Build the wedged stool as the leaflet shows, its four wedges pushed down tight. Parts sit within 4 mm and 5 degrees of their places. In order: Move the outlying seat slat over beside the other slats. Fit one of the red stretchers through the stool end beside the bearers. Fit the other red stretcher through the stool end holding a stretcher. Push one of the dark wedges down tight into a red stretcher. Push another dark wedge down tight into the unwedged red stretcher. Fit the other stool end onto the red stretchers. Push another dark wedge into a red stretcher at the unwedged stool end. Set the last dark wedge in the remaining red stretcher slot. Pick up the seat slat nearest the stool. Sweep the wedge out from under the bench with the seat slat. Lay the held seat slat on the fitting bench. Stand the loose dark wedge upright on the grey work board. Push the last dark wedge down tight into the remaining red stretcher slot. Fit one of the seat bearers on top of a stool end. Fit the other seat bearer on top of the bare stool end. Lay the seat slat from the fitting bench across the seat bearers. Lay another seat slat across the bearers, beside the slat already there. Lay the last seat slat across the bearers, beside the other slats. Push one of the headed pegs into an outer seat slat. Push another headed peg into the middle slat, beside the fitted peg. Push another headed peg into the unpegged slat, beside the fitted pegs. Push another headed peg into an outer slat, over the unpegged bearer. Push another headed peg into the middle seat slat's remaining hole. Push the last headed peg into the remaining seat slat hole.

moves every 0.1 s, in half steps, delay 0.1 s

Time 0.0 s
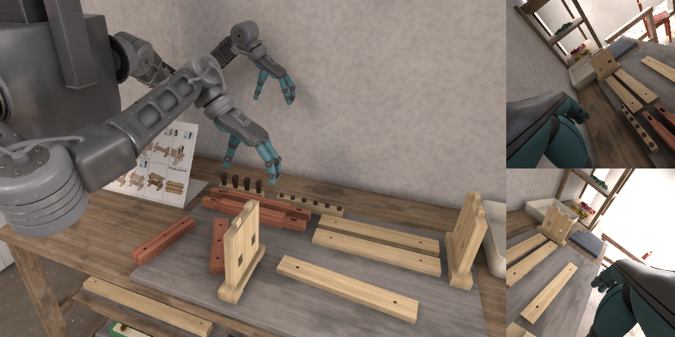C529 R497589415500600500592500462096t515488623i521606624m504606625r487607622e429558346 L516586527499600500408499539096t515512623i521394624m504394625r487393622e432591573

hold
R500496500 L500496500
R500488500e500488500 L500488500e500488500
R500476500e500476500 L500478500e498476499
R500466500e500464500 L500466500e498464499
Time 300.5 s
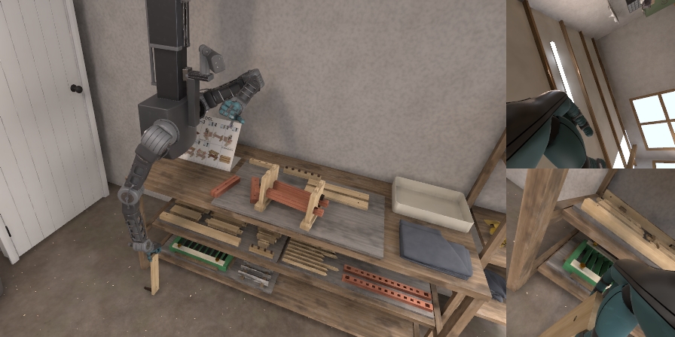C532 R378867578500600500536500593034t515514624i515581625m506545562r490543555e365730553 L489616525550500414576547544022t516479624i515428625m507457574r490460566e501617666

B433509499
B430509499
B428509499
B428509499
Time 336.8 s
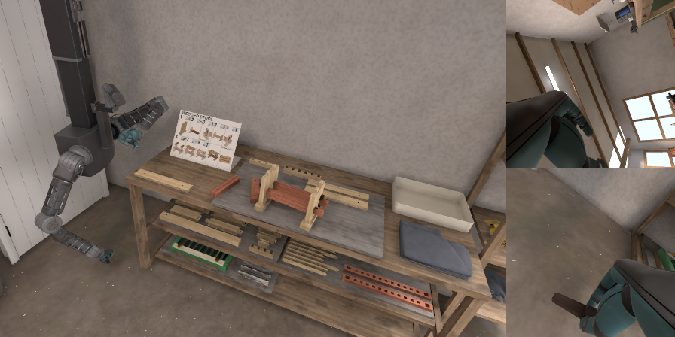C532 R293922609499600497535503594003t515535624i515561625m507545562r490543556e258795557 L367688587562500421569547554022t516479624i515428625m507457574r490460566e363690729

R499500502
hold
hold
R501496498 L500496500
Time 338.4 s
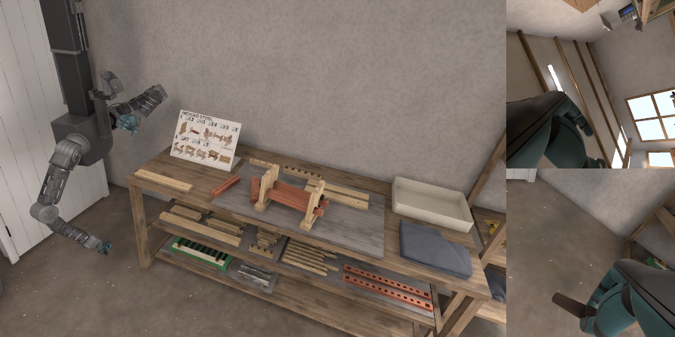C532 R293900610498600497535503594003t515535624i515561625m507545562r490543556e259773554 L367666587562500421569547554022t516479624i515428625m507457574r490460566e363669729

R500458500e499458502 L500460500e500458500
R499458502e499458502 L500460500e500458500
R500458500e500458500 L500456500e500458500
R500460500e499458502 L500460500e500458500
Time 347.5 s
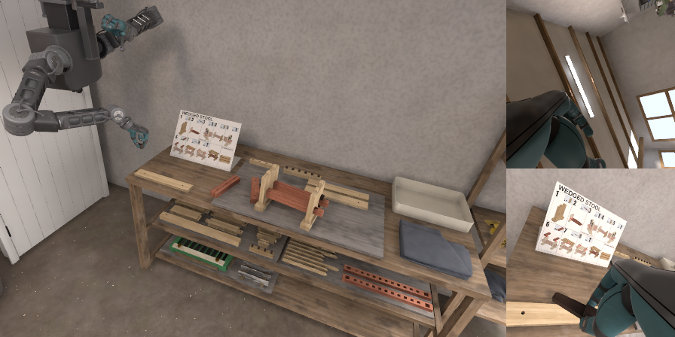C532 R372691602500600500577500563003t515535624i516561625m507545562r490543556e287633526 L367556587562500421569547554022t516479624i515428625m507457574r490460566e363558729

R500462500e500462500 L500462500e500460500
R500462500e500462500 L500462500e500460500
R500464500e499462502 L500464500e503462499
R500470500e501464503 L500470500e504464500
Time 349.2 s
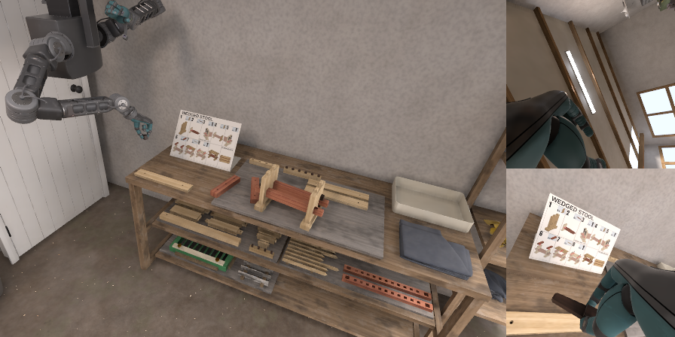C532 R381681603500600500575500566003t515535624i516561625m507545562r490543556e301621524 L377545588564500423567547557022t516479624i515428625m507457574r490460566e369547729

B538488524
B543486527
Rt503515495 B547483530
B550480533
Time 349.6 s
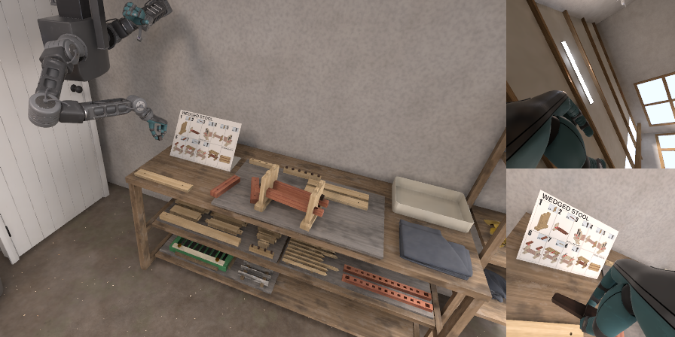C532 R402681604500600500570500571003t515535624i516561625m507545562r490543556e329621519 L398545589570500428563547561022t516479624i515428625m507457574r490460566e381547728

B554478536
B558475538
B561472540
B562469541
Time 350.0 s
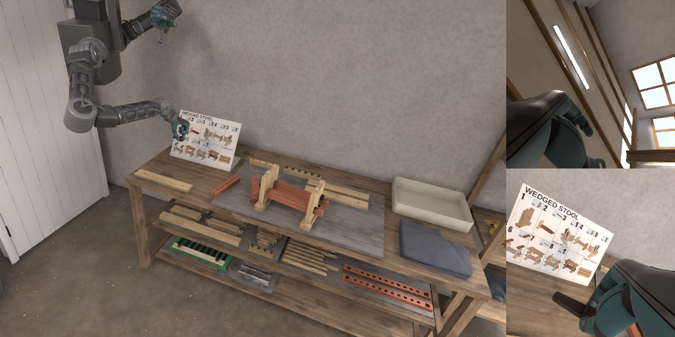C532 R429681606500600500562500578003t516535624i516561625m507545562r490543556e368622513 L428545590577500436556547568022t516479624i515428625m507457574r490460566e396547727

B563466542
B564463543
B564460545
B563457545
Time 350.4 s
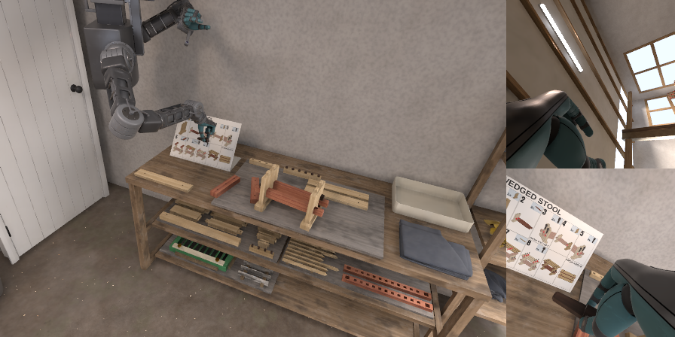C532 R462681609500600500552500585003t516535624i516561625m507545562r490543556e412622509 L462545593584500446547547574022t516479624i515428625m507457574r490460566e414547724

B562455545
B561454545
B559453545
B555452543
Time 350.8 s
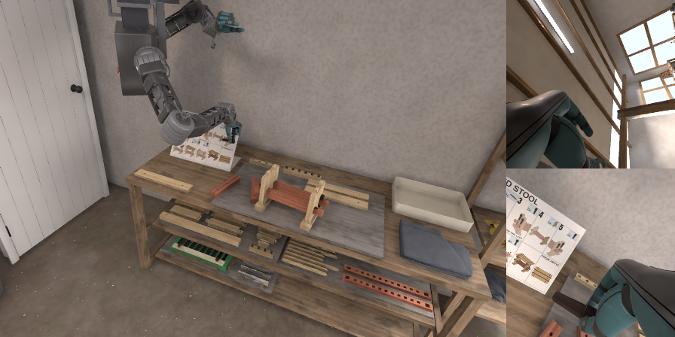C532 R494681612500600500540500592003t516535624i516561625m507545562r490543556e458622506 L497545597591500458537547580022t516479624i515428625m507457574r490460566e431547720

B551451542
B548451541
Rt501515495i503483494 B545453540
R500500500 B541454537
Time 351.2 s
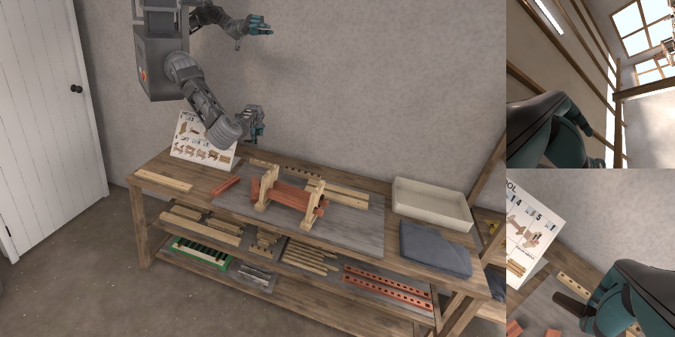C532 R522681615500600500529500596003t516535624i516561625m507545562r490543556e498621505 L527545600595500469527547584022t516479624i515428625m507457574r490460566e446547714

B537456535
B533459532
B529462530
B525465527
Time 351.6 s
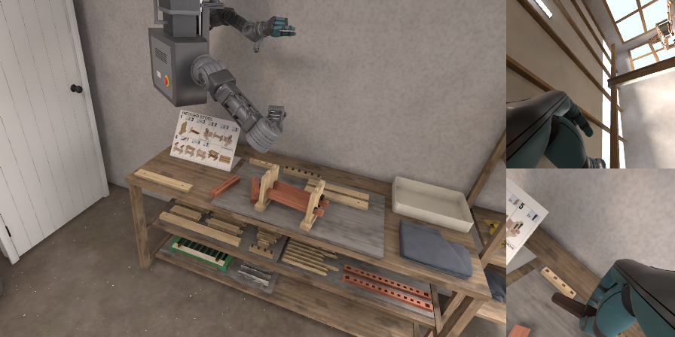C532 R544681618500600500519500598003t516535624i516561625m507545562r490543556e529621506 L549545604598500479519547586022t516479624i515428625m507457574r490460566e457547709

B521469523
B517473520
B514477517
B511482513
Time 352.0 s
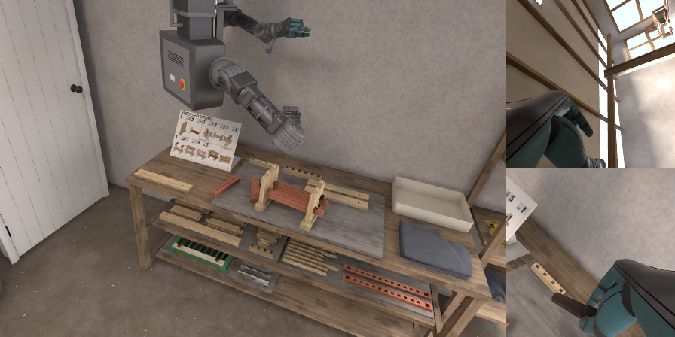C532 R556681620500600500512500599003t516535624i516561625m507545562r490543556e548621506 L563545606599500485513547587022t516479624i515428625m507457574r490460566e463547705

B508487509
B505493506
hold
hold
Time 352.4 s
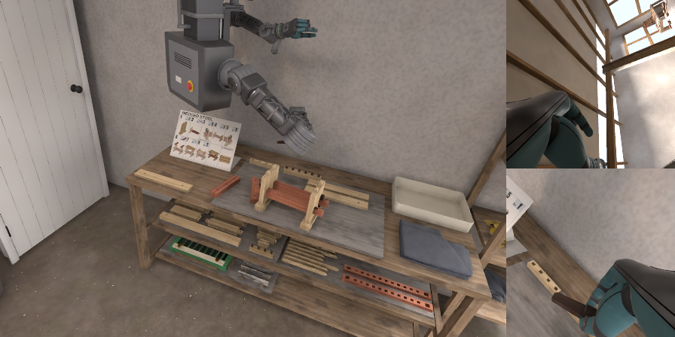C532 R561681621500600500510500600003t516535624i516561625m507545562r490543556e554621507 L568545607599500488511547587022t516479624i515428625m507457574r490460566e465547704

hold
hold
R502504501
R507522505498506499500
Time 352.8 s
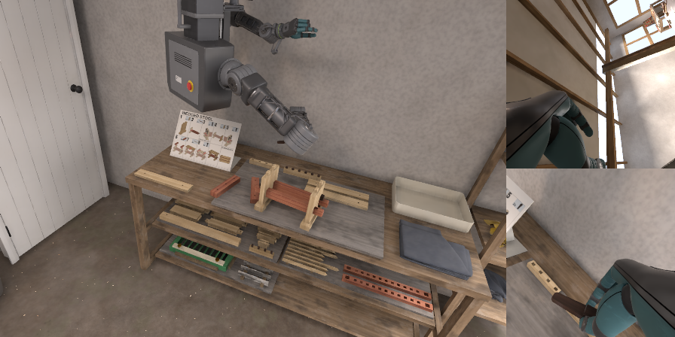C532 R561681621500600500510500599003t516535624i516561625m507545562r490543556e554621507 L568545607599500488511547587022t516479624i515428625m507457574r490460566e465547704

R513546512496512498500
R520572519494518500500
R528590522494522500500
R531600526493524497500
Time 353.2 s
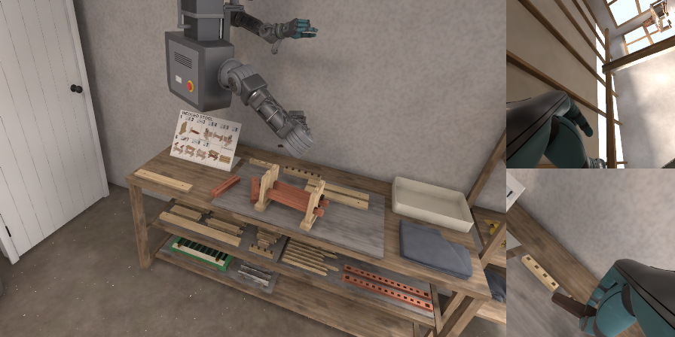C532 R564692624500600497520503598003t516535624i516561625m507545562r490543556e551632513 L568545607599500488511547587022t516479624i515428625m507457574r490460566e465547704

R529604525493524497500
R525602523493524497500
R523598518493524497500
R516590513494516498500
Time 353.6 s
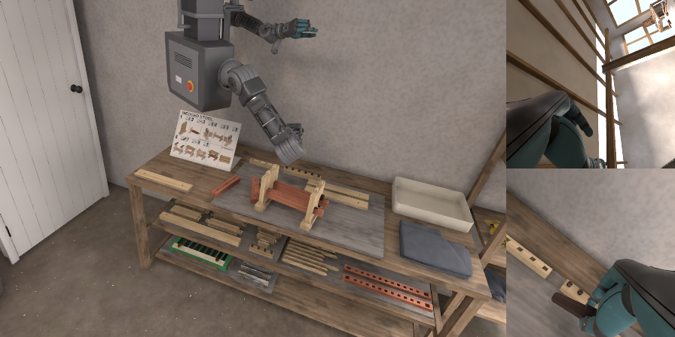C532 R570713629501600492536508593003t516535624i516561625m507545562r490543556e545645524 L568545607599500488511547587022t516479624i515428625m507457574r490460566e465547704

R510584508
R507580503
R504578500
R500572500
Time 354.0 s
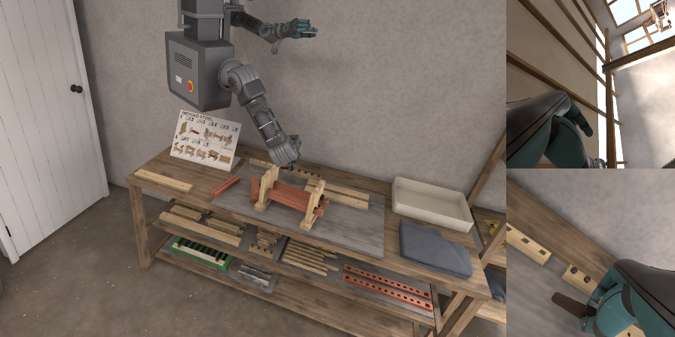C532 R572731630501599490541509591003t516535624i516561625m507545562r490543556e541651531 L568545607599500488511547587022t516479624i515428625m507457574r490460566e465547704

R498564499
R500548500
R503532499
R502522501
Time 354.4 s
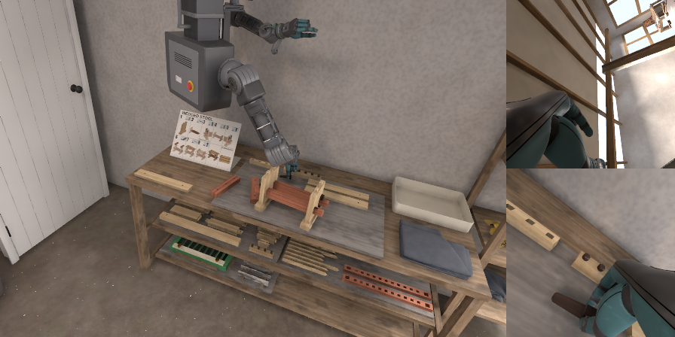C532 R572743630501599490541509591003t516535624i516561625m507545562r490543556e539654535 L568545607599500488511547587022t516479624i515428625m507457574r490460566e465547704

R500518500
R499518502
R500516500
R500510500
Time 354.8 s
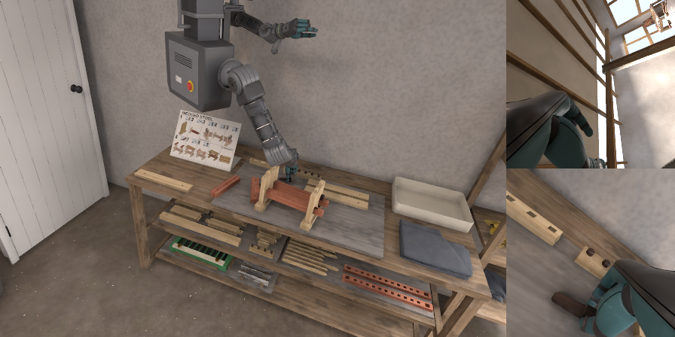C532 R572747631501599490541509591003t516535624i516561625m507545562r490543556e538655537 L568545607599500488511547587022t516479624i515428625m507457574r490460566e465547704

hold
hold
R500506500
R502508501t502512497i502487496
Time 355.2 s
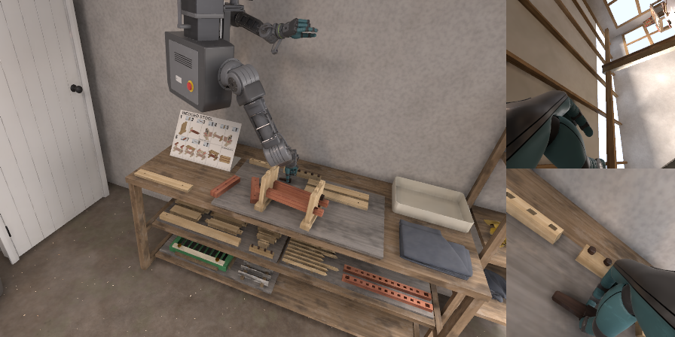C532 R572748631501599490541509591003t516534624i516561625m507545562r490543556e538655537 L568545607599500488511547587022t516479624i515428625m507457574r490460566e465547704

Rt500504499i500496499
Rt500499500i500502500
Rt500498499i499505500
Rt500497499i500506500
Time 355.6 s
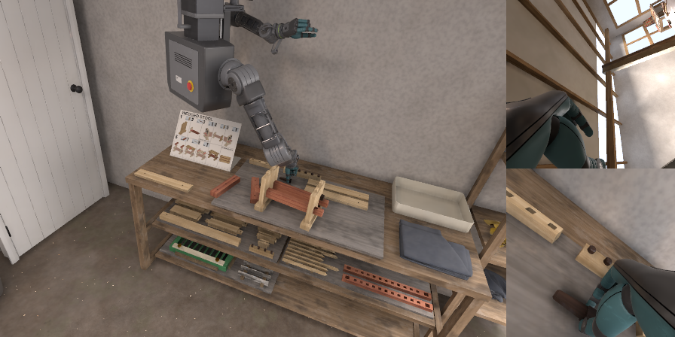C532 R573748631501599490541509591006t515531625i516560625m507545562r490543556e538655538 L568545607599500488511547587022t516479624i515428625m507457574r490460566e465547704

Rt500492500i499511501m500499505r500498504
Rt500492500i499512501m500498507r500497506
Rt500495500i498513501m500499508r500498507
Rt500499500i498512501m499500506r500499506
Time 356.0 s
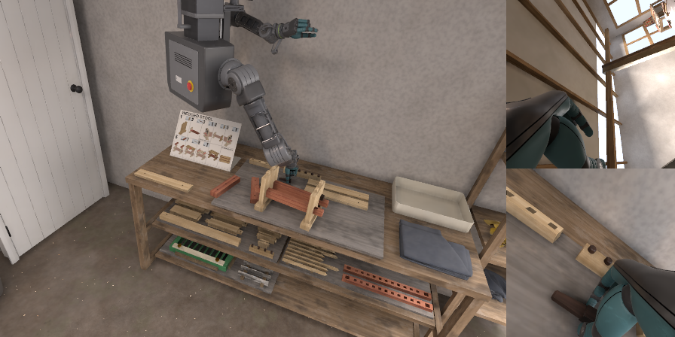C532 R573748631501599490541509591015t515524624i516566624m507543568r490541560e538655538 L568545607599500488511547587022t516479624i515428625m507457574r490460566e465547704

Ri498511502m499500505r500500504
R500500500i499510502m500500502r500500503
R503484499m500500502
R505468498
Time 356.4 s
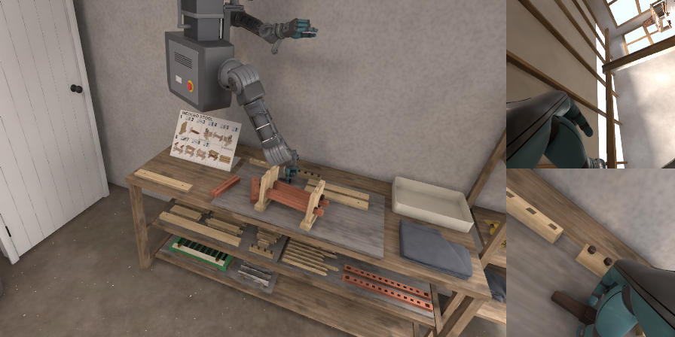C532 R573748631501600490541509591019t515524624i515574626m506543573r490541565e538655537 L568545607599500488511547587022t516479624i515428625m507457574r490460566e465547704

R508458497501500503500i500497500
R508456497502500505500i500492499
R510456496507500514500
R512460496512500522500i500495499
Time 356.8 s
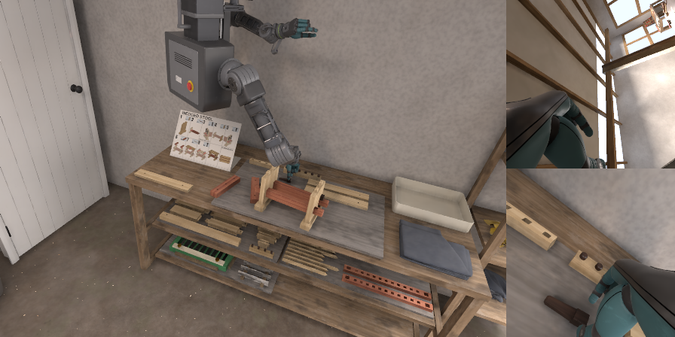C532 R574740630498600491541509591019t515524624i515573626m506543574r490541566e542651532 L568545607599500488511547587022t516479624i515428625m507457574r490460566e465547704

R516468492516500528500
R516476492519500534500i500498500
R518486492520500536500
R518496492520500536500
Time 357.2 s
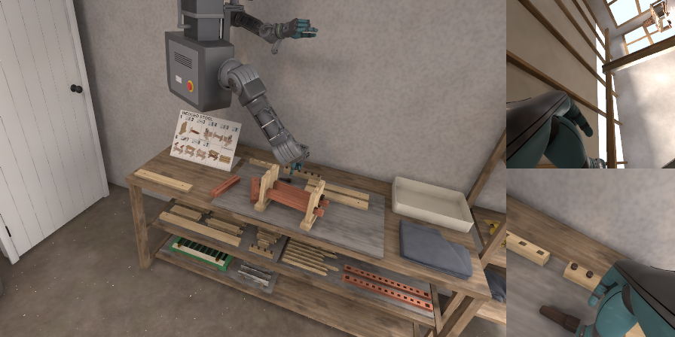C532 R576733629477597503539506592017t515524624i515570625m506543574r490541566e548645530 L568545607599500488511547587022t516479624i515428625m507457574r490460566e465547704

R516504493520500534500
R513512495520500534500
R516524493519500534500
R515534495518498531500
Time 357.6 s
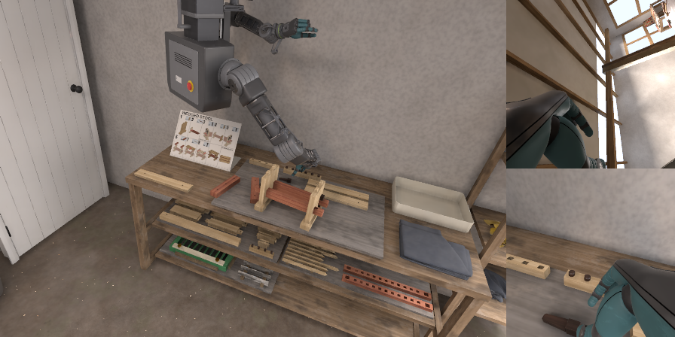C532 R579735628451586517537503593017t515524624i515570625m506543574r490541566e547649537 L568545607599500488511547587022t516479624i515428625m507457574r490460566e465547704

R510536496516498524500
R503528497510500517500
R502516496505500509500
R501506498501500503500
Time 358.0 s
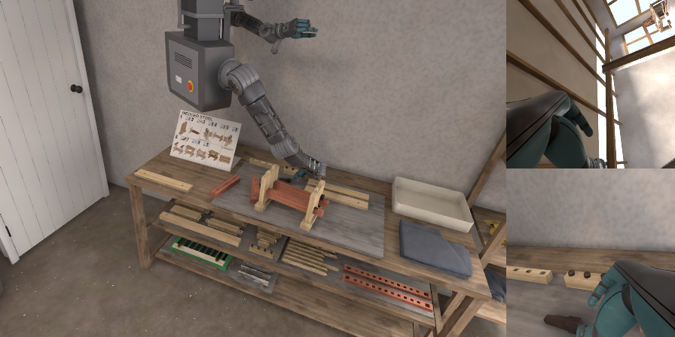C532 R580740627440577523536500593017t515524624i515570625m506543574r490541566e546652550 L568545607599500488511547587022t516479624i515428625m507457574r490460566e465547704

hold
hold
hold
hold
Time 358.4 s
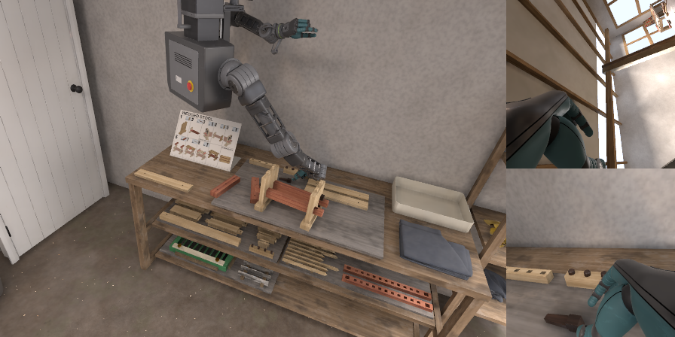C532 R580741627440577523536500593017t515524624i515570625m506543574r490541566e546652550 L568545607599500488511547587022t516479624i515428625m507457574r490460566e465547704

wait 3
R486510503504502500500
R474520506507504499500
R468524510
R474520511
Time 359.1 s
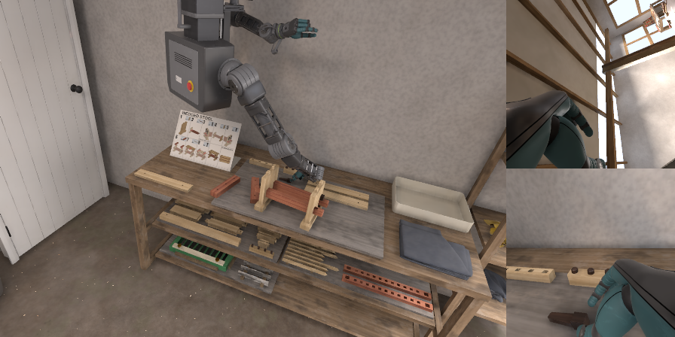C532 R576744629441576527538497592017t515524624i515570625m506543574r490541566e543654550 L568545607599500488511547587022t516479624i515428625m507457574r490460566e465547704

R478518512
R475518509t500505500i500495500
R475518509
R477516508i500495500
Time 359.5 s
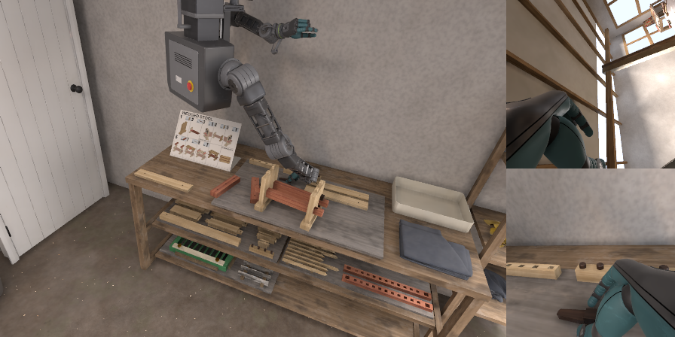C532 R570748631441576527538497592011t515528624i515566625m506543574r490541566e540656551 L568545607599500488511547587022t516479624i515428625m507457574r490460566e465547704

R487510505t500504500i500495500
Rt500504500i501495500
Ri501495500
Rt499505500i500495500
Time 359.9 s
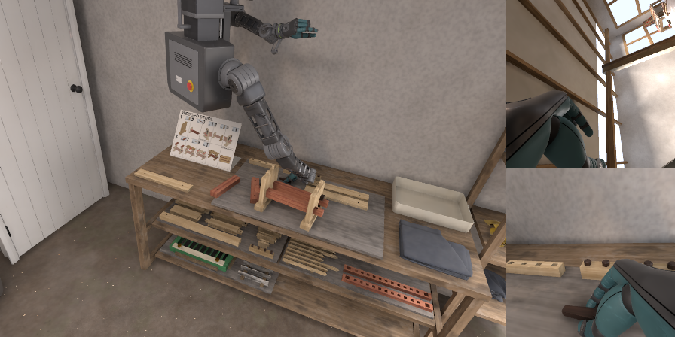C532 R569749631441576527538497592006t516531625i516561626m506543574r490541566e539656552 L568545607599500488511547587022t516479624i515428625m507457574r490460566e465547704

Rt499505500i500495500
Rt499502499i500498499
Rt499507498i501493498m500500499r500500499
Rt500512496i502489496m500500497r500500497
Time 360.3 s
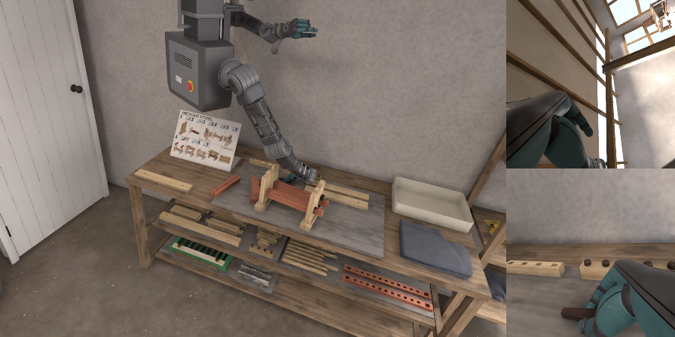C532 R569749631441576527538497592004t516532625i516559625m506543573r490541565e539656552 L568545607599500488511547587022t516479624i515428625m507457574r490460566e465547704

Rt500514496i502488496
Rt500515495i502487495m500500497r500500497
R500490500t499510497i501492497m500500497r500500497
R500478500t500506498i501496498m500500497
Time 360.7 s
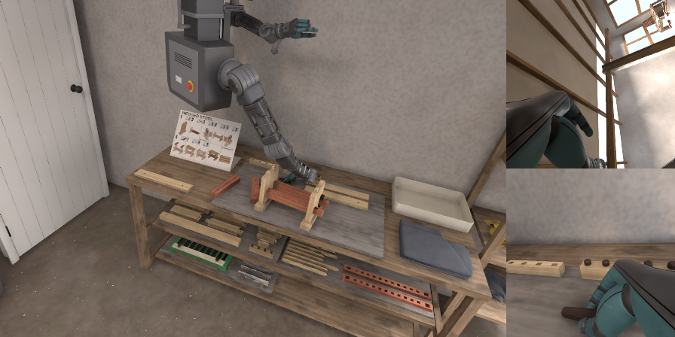C532 R569748632441576527538497592003t515533624i516558625m506544570r490541562e539656551 L568545607599500488511547587022t516479624i515428625m507457574r490460566e465547704

R503472499i501495498m500500497r500500497
R500472500502500501500m500500497r500501497e508492469
R499466502m500500497
R500460500
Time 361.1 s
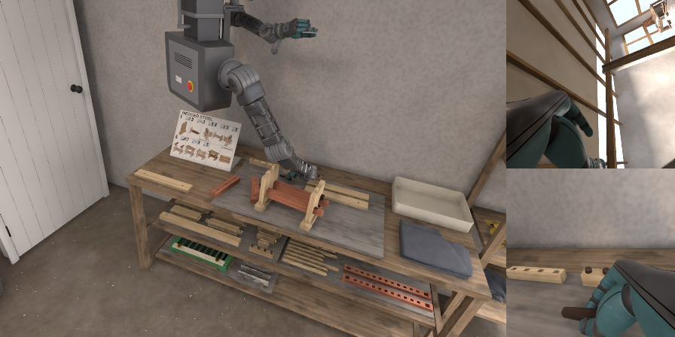C532 R569742631441576527538496592004t515532624i516559625m506544566r490542558e541655544 L568545607599500488511547587022t516479624i515428625m507457574r490460566e465547704

R500456500
R499458502
R499472502
hold
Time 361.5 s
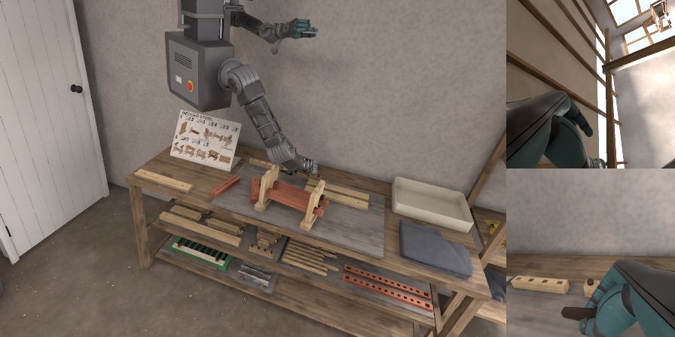C532 R569734632441576527538496592004t516532624i516559625m506544565r490542558e542652537 L568545607599500488511547587022t516479624i515428625m507457574r490460566e465547704

hold
hold
R498498504502494494500
R494494510505488487500
R491492518508484480500
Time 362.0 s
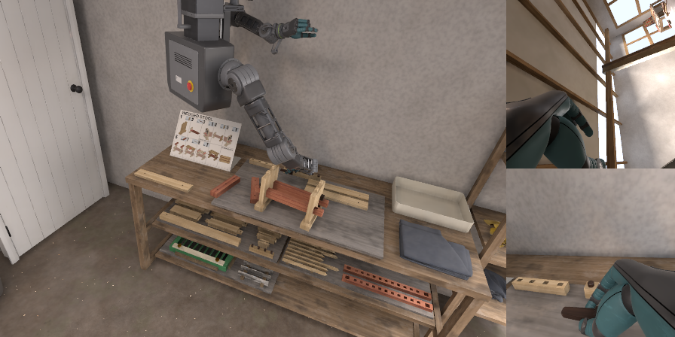C532 R569734632442577527535494593004t516532624i516559625m506544565r490542558e542653537 L568545607599500488511547587022t516479624i515428625m507457574r490460566e465547704

R487490521510480476500
R485490522511476472500
R485490522512476470500
R485490522512476470500
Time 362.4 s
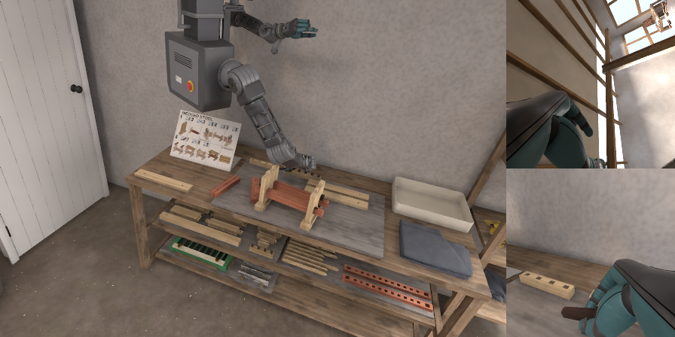C532 R567732636453585525519482597004t516532624i516559625m506544565r490542558e541653538 L568545607599500488511547587022t516479624i515428625m507457574r490460566e465547704

R485490522512476470500
R484490524512476470500
R484490524512474470500
R485492522511474472500
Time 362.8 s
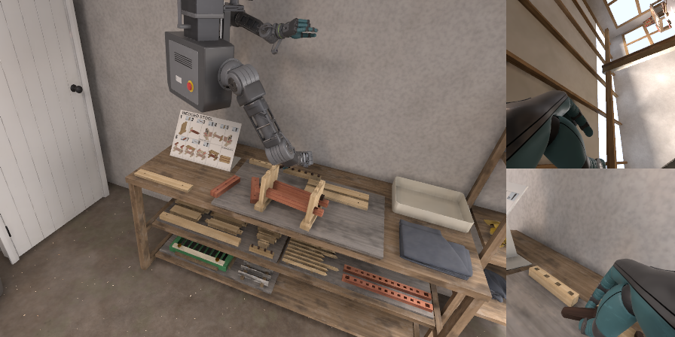C532 R564730642470592526494470595004t516532624i516559625m506544565r490542558e540654538 L568545607599500488511547587022t516479624i515428625m507457574r490460566e465547704

R486492523511476472500
R485492522512476470500
R485492522512476470500e502500505
R485494522512476470500
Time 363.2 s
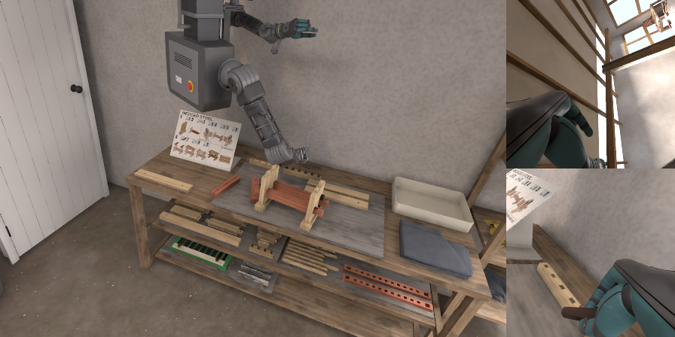C532 R561728646483594530473466590004t516532624i516559625m506544565r490542558e540655540 L568545607599500488511547587022t516479624i515428625m507457574r490460566e465547704

R485496520512476470500
R483496521512474470500
R485498522511474472500
R486498523511476472500
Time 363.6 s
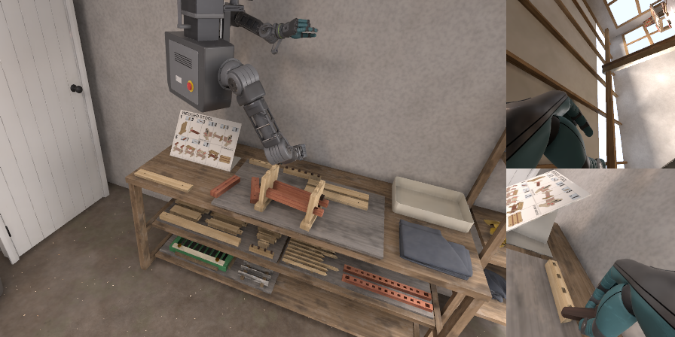C532 R559727650497593537450467580004t516532624i516559625m506544565r490542558e539655541 L568545607599500488511547587022t516479624i515428625m507457574r490460566e465547704

R485498522512476470500
R485500520512476470500
R485500520512476470500
R486500523512476470500
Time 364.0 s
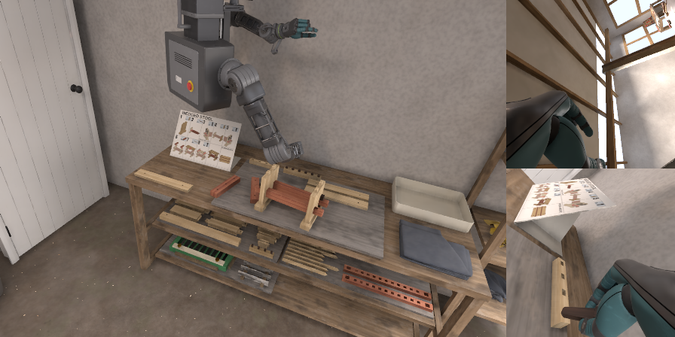C532 R556727655509589545431473567004t516532624i516559625m506544565r490542558e538656543 L568545607599500488511547587022t516479624i515428625m507457574r490460566e465547704

R485500522512474470500
R485502520512474470500
R486502518511476472500
R486504518511476472500
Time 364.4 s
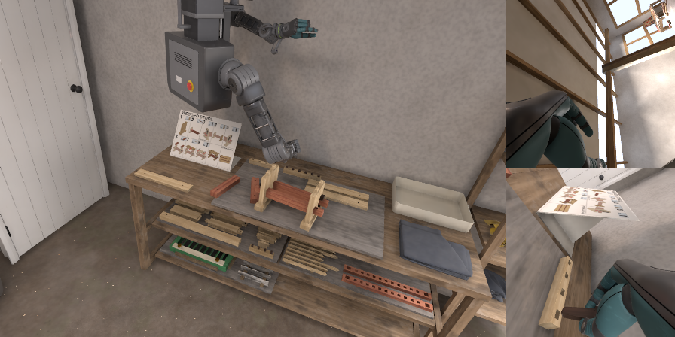C532 R553727660519581556415484551004t516532624i516559625m506544565r490542558e537657546 L568545607599500488511547587022t516479624i515428625m507457574r490460566e465547704

R489504517511476472500
R492506514510480476500
R494510510508486482500
R494520508505492489500
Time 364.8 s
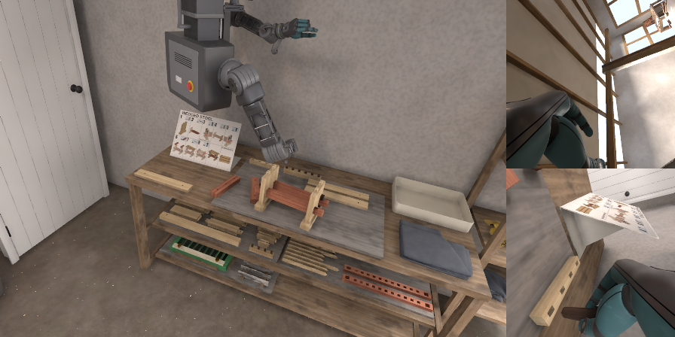C532 R551728664524572565407497537004t516532624i516559625m506544565r490542558e536658548 L568545607599500488511547587022t516479624i515428625m507457574r490460566e465547704

R493530506
R497522503
hold
Rt502506499
